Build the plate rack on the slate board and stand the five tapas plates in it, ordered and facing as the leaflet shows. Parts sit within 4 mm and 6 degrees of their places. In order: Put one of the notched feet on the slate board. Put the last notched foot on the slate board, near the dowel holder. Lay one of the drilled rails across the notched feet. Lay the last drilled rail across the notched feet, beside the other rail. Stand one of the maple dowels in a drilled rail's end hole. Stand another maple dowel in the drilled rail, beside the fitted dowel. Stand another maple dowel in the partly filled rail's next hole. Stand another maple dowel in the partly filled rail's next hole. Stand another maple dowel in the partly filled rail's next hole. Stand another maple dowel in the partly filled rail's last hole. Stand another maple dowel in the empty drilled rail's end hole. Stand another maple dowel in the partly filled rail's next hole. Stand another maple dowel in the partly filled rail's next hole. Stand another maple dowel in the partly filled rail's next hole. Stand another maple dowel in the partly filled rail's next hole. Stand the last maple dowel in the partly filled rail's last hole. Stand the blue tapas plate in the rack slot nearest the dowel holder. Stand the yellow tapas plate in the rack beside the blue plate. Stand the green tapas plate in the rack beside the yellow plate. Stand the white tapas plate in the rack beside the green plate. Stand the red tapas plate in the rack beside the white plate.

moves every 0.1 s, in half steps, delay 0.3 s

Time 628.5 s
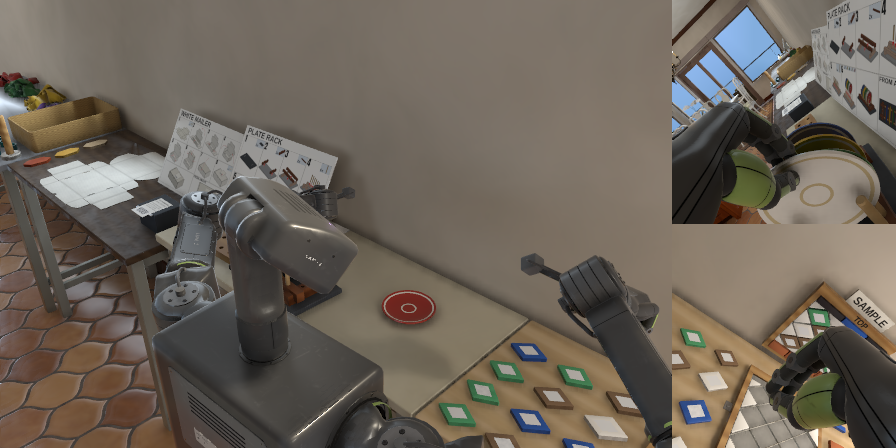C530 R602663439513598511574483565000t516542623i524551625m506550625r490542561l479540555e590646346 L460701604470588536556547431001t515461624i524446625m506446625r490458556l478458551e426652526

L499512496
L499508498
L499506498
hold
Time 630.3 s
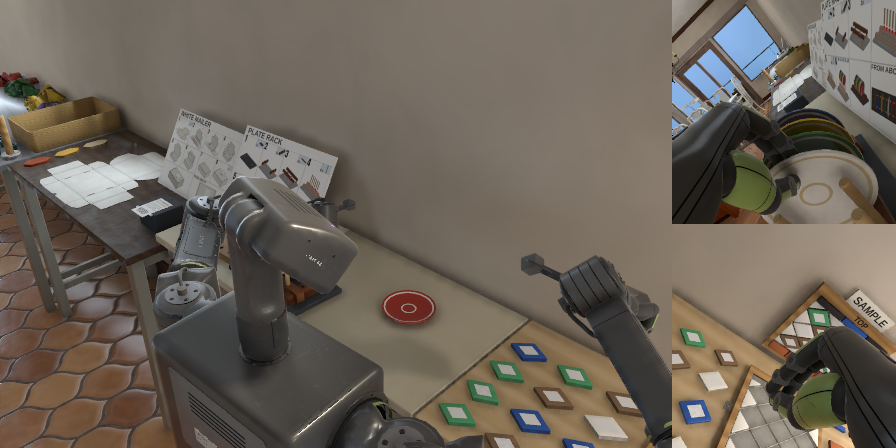C530 R602663439513599511574483565000t516542623i524551625m506550625r490542561l479540555e590646346 L461706604470588536556547431009t514465624i524440625m506440626r490458556l478458551e428654527

hold
Lr500500504l500501503
L500498497t501500500r500500502l500500502
Lr500500502l500500502
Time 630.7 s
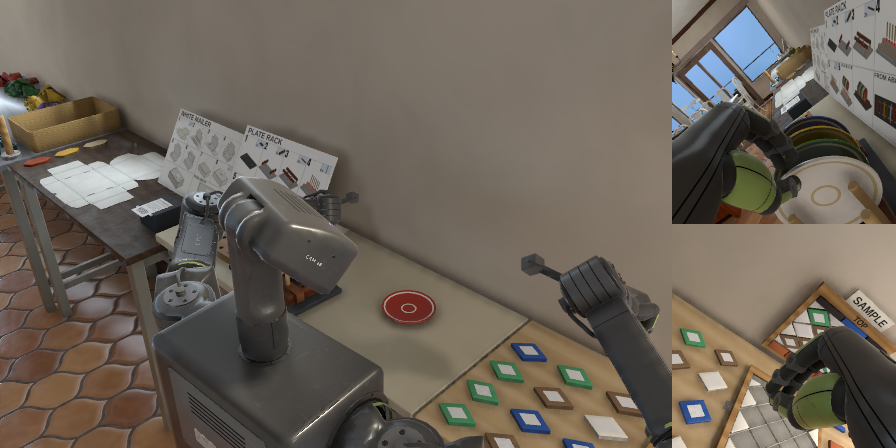C530 R602663439513598511574483565000t516542623i524551625m506550625r490542561l479540555e590646346 L463700601470588536556547431012t514467624i524439625m506439625r490460561l479461555e427652526

hold
hold
R486510514501498502500t500502499 L511492488495502494500t500512500i500489500m500488500
R471526531501496504500 L526486478487506487500t500514500i500487500m500486500
R457540546499494506500 L540482473482508481500i500489500
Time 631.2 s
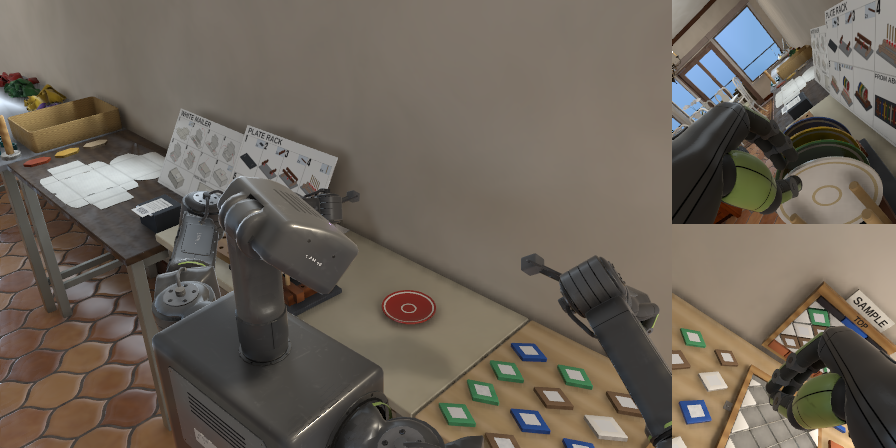C530 R602663439513598511574483565000t516542623i524551625m506550625r490542561l479540555e590646346 L463700601470588536556547431012t515467625i523439625m506439625r490460566l479461559e427652526

R449548558501494507500 L547482466478510479500e502482499
R446552563501492507500 L552480462477512478500e504478499
R446552563501492507500t501503499e512506565 L553480461474512478500
R444552561500492510500e509508568 L553480461474512478500
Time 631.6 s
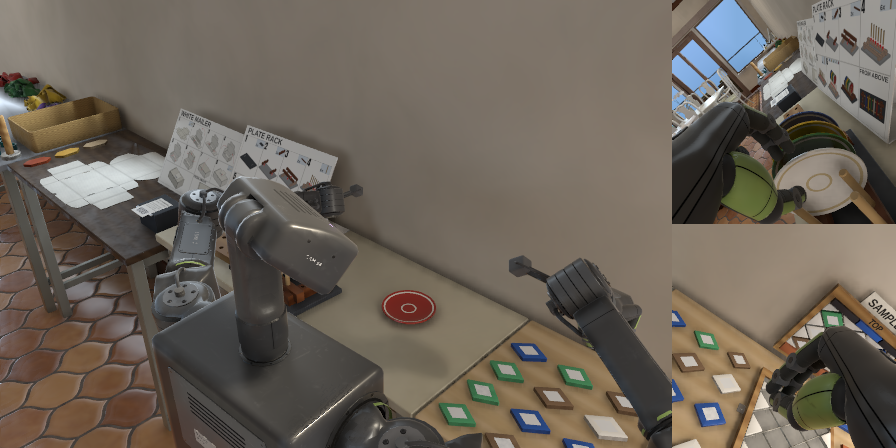C530 R597669446510599512572484567000t515542623i524551625m506550625r490542561l479540555e592647351 L469698597479593529557536426037t515479625i524427625m506427626r490460566l479461559e427650526

R444552561500492510500e506510570 L553478464475512479500
R444554561501492507500e503522576 L553480464473512480500
R446552563501492507500e500526575 L550480464475512482500
R446550563501492507500e496522573 L538486471480508485500
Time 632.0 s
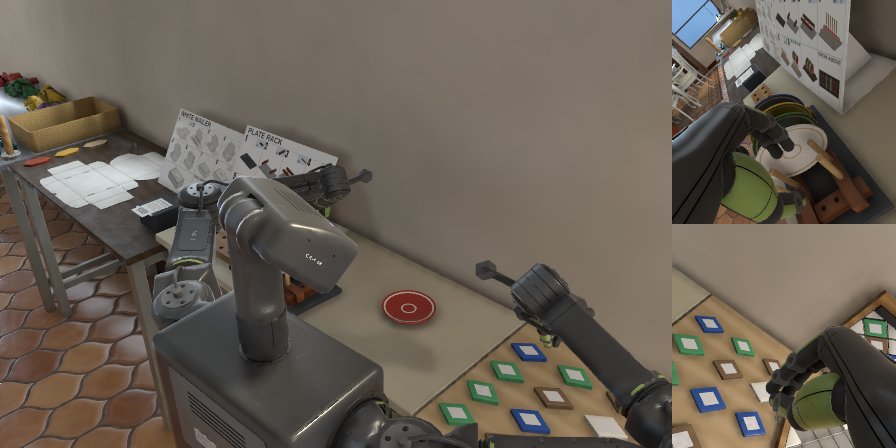C530 R585680460503599512569489571000t515542623i524551625m506550625r490542561l479540555e594648365 L481694588497599512554512416040t515481625i524426625m506426626r490460566l479461559e427646526

R449548558501492507500 L528490480485506489500
R459538544501494507500 L514492489492504494500
R470524530501496504500
R485512513
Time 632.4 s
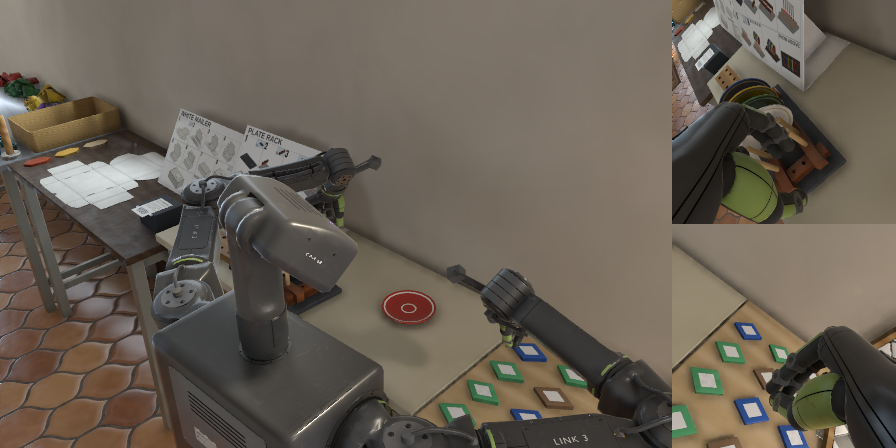C530 R573693475497599512565493575000t515542623i524551625m506550625r490542561l479540555e595653381 L492691581510599494547490412040t515481625i524426625m506426626r490460566l479461559e430645526

L499498496
hold
hold
hold
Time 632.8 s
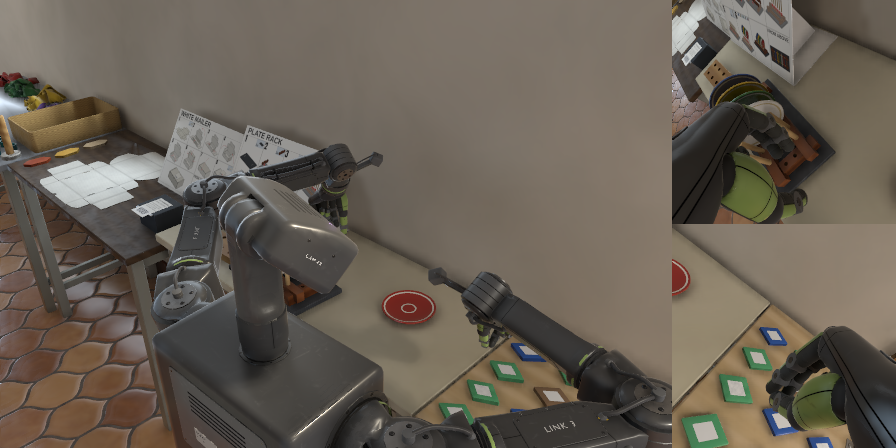C530 R566699482493599512563495578000t515542623i524551625m506550625r490542561l479540555e593656390 L494690579512599490545486412040t515481625i524426625m506426626r490460566l479461559e431645526

hold
R502498499
hold
hold
hold
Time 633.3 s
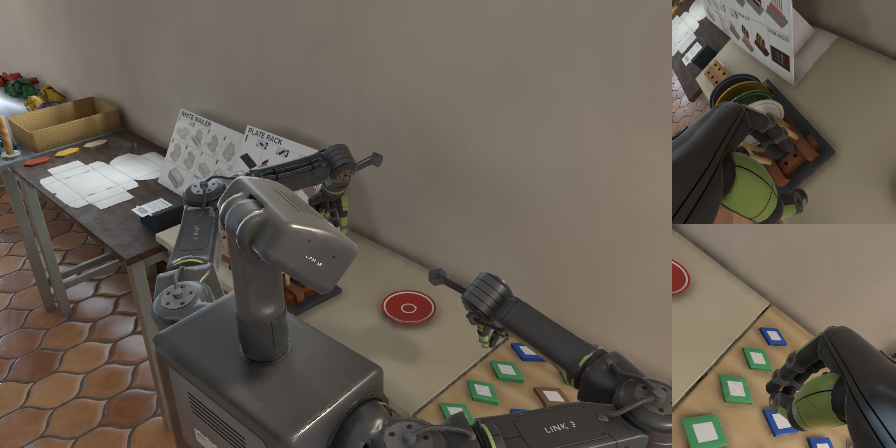C530 R566699482493599512563495578000t515542623i524551625m506550625r490542561l479540555e593656390 L494690579512599490545486412040t515481625i524426625m506426626r490460566l479461559e431645526

B502503498
B507512494
B515525488
R497500505 B523537483
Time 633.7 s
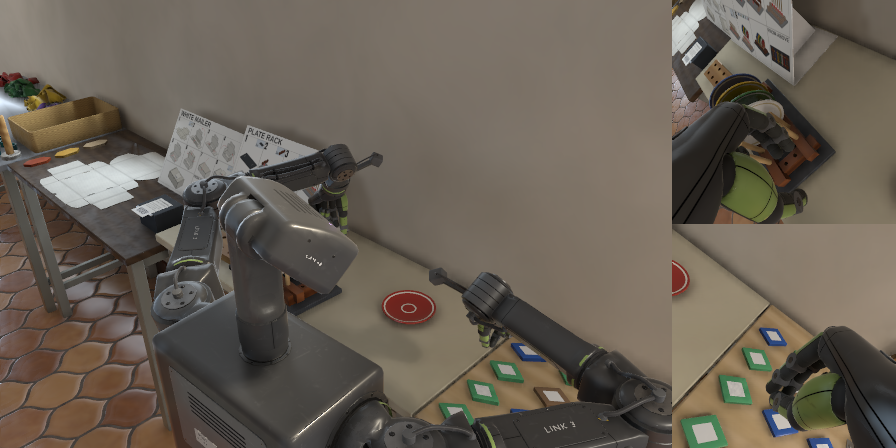C530 R567699483493599512563495578000t515542623i524551625m506550625r490542561l479540555e593656390 L494690579512599490545486412040t515481625i524426625m506426626r490460566l479461559e431645526

B528545480
R495500509 B530548478
B530548477
B527543479
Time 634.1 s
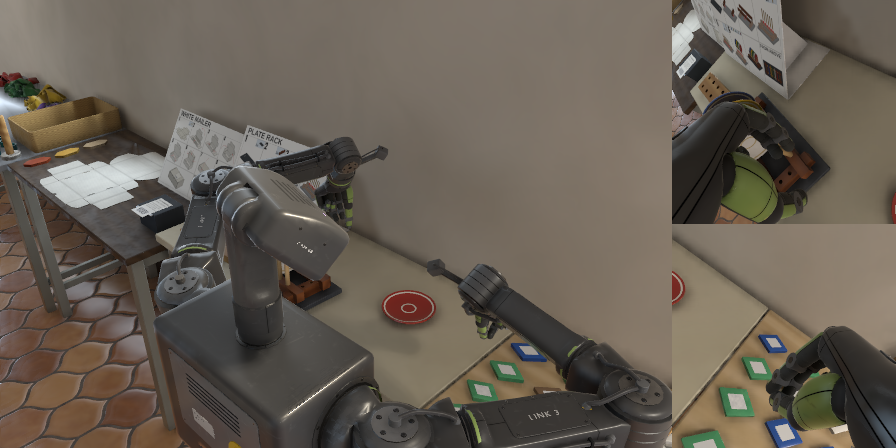C530 R567699491493599513566495575000t515542623i524551625m506550625r490542561l479540555e590656397 L498690591512599490541486410040t515481625i524426625m506426626r490460566l479461559e432645538

B522535483
B515524489
B507512495
hold
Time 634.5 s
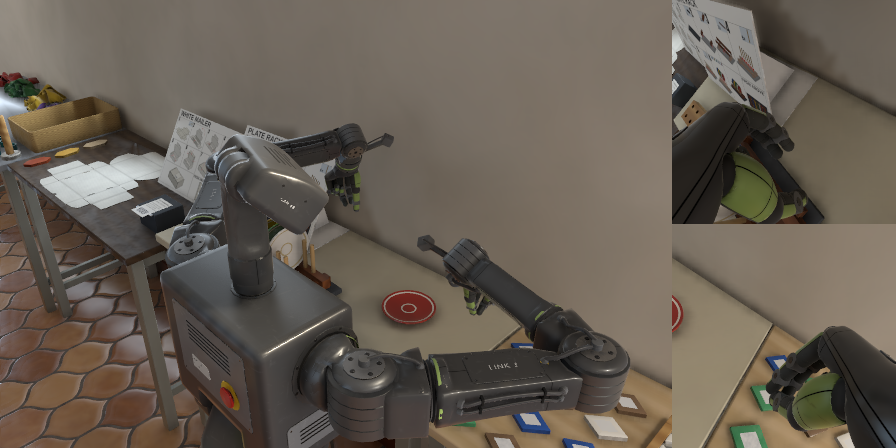C530 R566699509494599512571495571000t515542623i524551625m506550625r490542561l479540555e583656412 L504691613511599489536485408040t515481625i524426625m506426626r490460566l479461559e435645564

hold
hold
hold
hold
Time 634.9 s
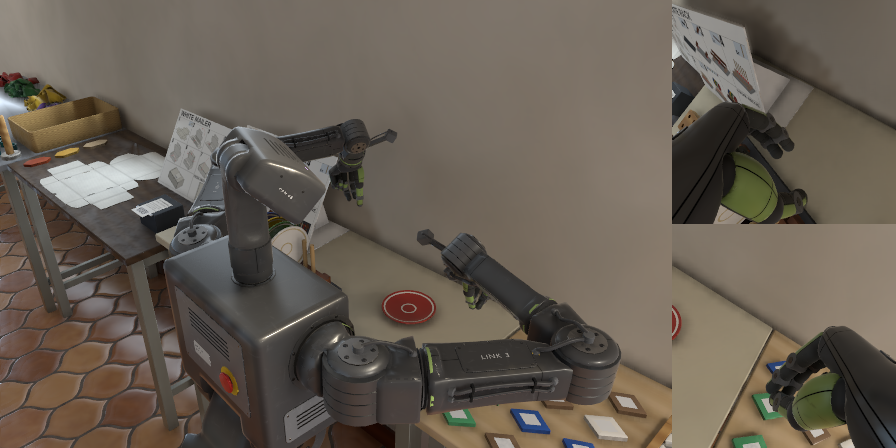C530 R566699512495599513572495570000t515542623i524551625m506550625r490542561l479540555e581656416 L506690617511599489534486407040t515481625i524426625m506426626r490460566l479461559e436645572

hold
hold
hold
hold
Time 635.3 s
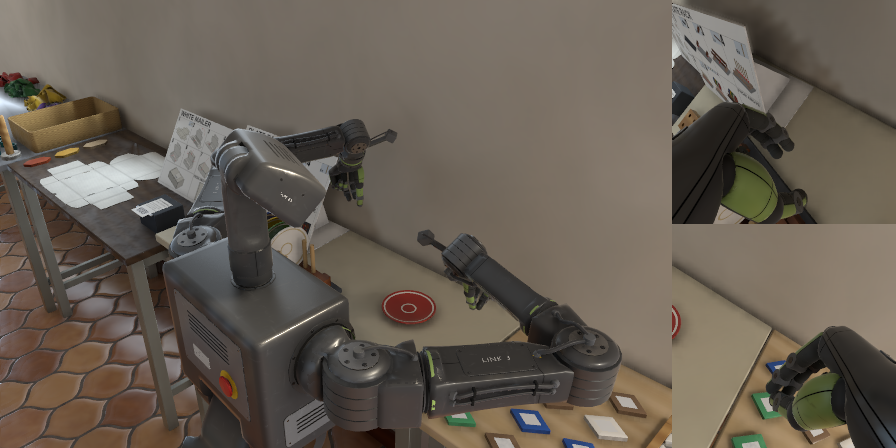C530 R566699512494599513572495570000t515542623i524551625m506550625r490542561l479540555e581656417 L506691617511599489534486407040t515481625i524426625m506426626r490460566l479461559e436645571

R489510515501498502500 L511514485495502497500
R475526536501496504500 L523536478485506491500
R464542553499494506500 L537558469475510489500
R458548566499492508500 L546570462471512487500
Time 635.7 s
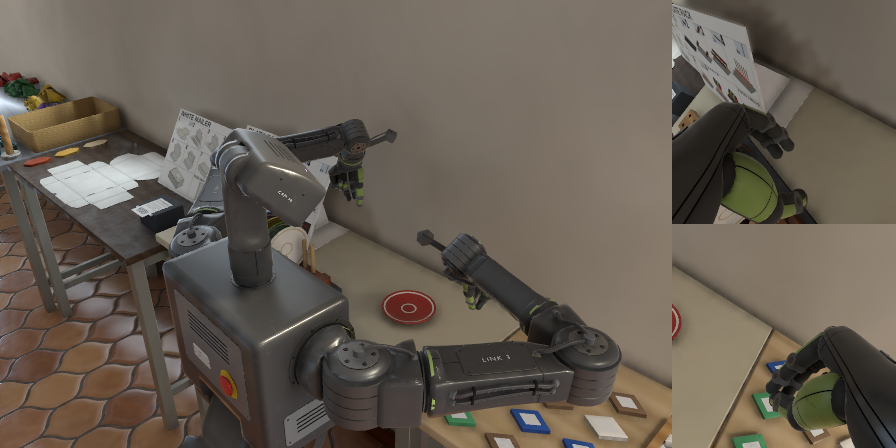C530 R566699512494599513572495570000t515542623i524551625m506550625r490542561l479540555e581656417 L506691616511599489534485407040t515481625i524426625m506426626r490460566l479461559e436645572

R452552571499492508500 L550574456470514486500
R452552571501492507500 L550574456470514486500
R452552568502492509500 L551574455470514486500
R452550568502490509500 L551576455470514489500e545540489
